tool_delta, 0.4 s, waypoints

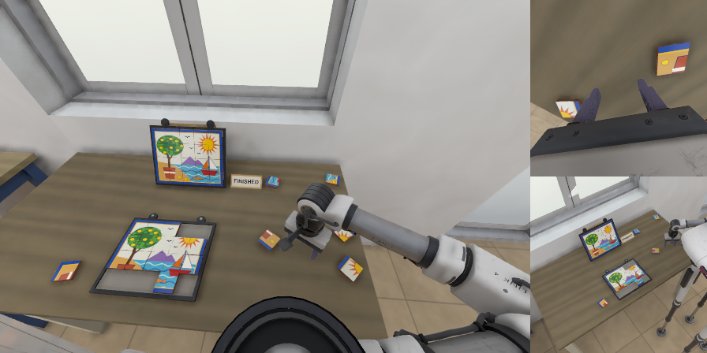R 110 572 272, 0 100 1, -81 -1 59, 66. Base. Camera 634, 0 71 70, 100 0 0

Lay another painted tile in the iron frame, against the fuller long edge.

R447361520500500523500
